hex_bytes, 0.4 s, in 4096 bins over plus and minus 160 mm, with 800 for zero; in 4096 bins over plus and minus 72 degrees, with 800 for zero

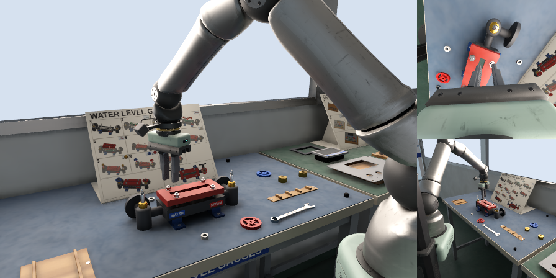R -104 291 761, 0 100 0, -82 0 58, 24. Camera 1262, 0 24 97, 100 0 0

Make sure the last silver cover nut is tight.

7AB8A895F7F88067C6C94
